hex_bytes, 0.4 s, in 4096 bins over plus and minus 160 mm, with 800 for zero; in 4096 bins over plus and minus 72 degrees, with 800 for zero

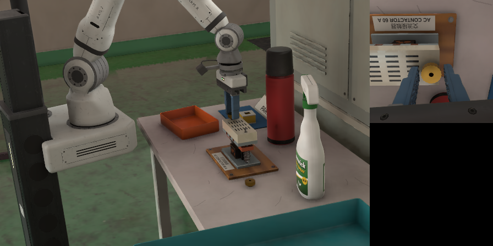R 92 621 1690, -1 100 0, -34 -1 94, 33. Camera 1553, -3 36 93, 100 8 0

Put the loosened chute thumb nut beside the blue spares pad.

7FE7FD8068037F9D59B28
